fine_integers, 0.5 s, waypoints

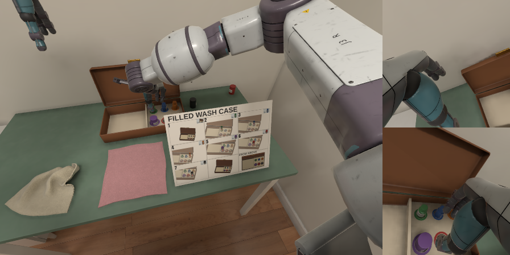R 819 -110 147, 7 4 -100, 76 -64 3, 55, tips 21 20 153, 30 96 155, 6 96 154. L 849 173 478, 0 0 -100, -100 0 0, 119, tips 22 14 152, 30 -130 154, 6 -130 154. Base. Head -23 48. Camera 181 -29 654, 62 -26 -74, -39 -92 0
81872,-11016,14671,-28423,-13233,-1198,5528,2074,2009,15313,3012,9568,15491,583,9586,15430,84935,17255,47808,-22202,22205,-55,11900,2156,1360,15193,2991,-12960,15360,581,-13012,15448,0,0,0,-4018,8363

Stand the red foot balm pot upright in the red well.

84491,-29921,15180,-28436,-13249,-740,5565,2085,1983,15313,3008,9587,15491,586,9597,15426,84985,17083,47650,-22203,22206,-10,11900,2156,1360,15193,2991,-12960,15360,582,-13012,15448,-5,-8,3,-4017,8361
